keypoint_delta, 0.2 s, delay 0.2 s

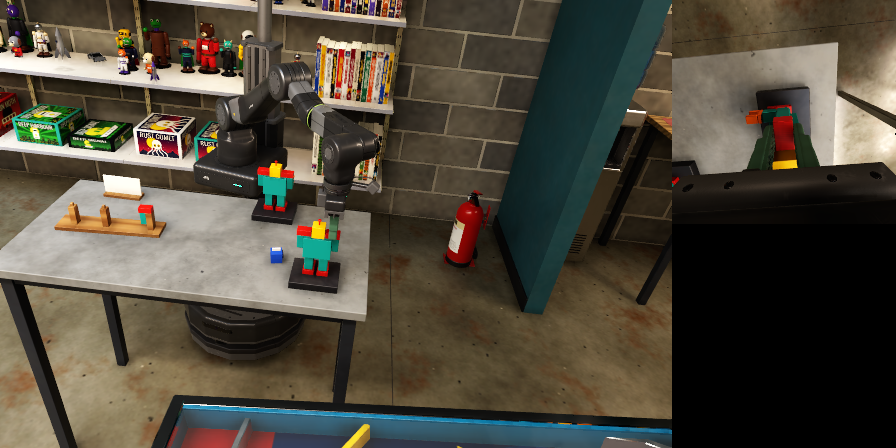R 52 693 1050, 0 100 0, -8 0 -100, 21. Base. Camera 852, 5 54 84, 100 -8 0

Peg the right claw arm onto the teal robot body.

R500500500502501515499501484 B500500500
